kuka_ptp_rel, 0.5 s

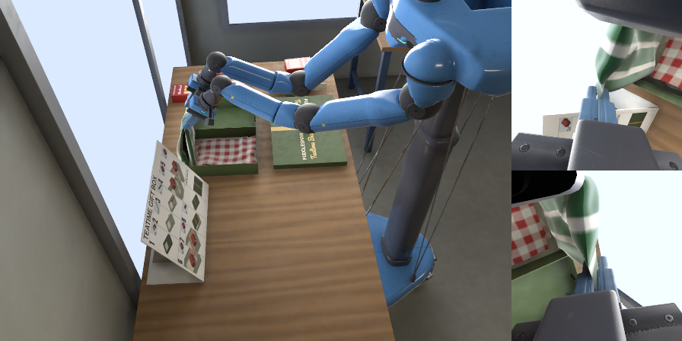R joints 4 37 80 0 -82 -91, 753 -267 242, 56 -4 -83, 82 -5 56, 7. L joints -32 53 48 -18 -65 -59, 759 -138 253, 64 -7 -77, -77 3 -64, 4. Torso joints 740. Base. Camera 574 1139 1397, -3 -67 -75, -99 9 -4

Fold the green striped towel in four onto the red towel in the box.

R: PTP_REL {A1 0.03, A2 -7.74, A3 4.58, A4 -0.07, A5 -13.75, A6 -0.10}
R: GRIP(4.6)
L: PTP_REL {A1 -1.63, A2 -5.04, A3 2.54, A4 8.67, A5 -17.87, A6 -0.81}
L: GRIP(0.0)
